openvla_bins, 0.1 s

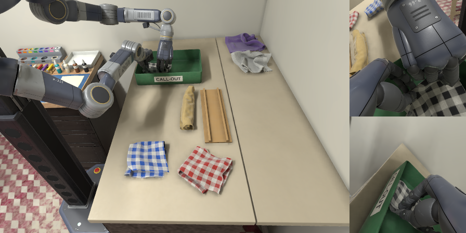R -148 -253 1110, 21 54 82, 0 -83 55, 0, tips 14 37 126, 24 48 125, 9 51 127, -11 43 56, -22 42 51. L -71 -254 1105, -9 56 82, 7 -82 57, 0, tips 18 -40 123, 24 -56 126, 6 -54 124, -10 -43 56, -22 -42 51. Base. Camera 641, -7 -72 -70

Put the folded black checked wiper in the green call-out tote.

128 130 128 127 127 128 0 128 128 128 128 128 128 128 128 128 128 128 128 128 128 128 128 130 128 127 129 128 0 128 128 128 128 128 128 128 128 128 128 128 128 128 128 128 128 128 128
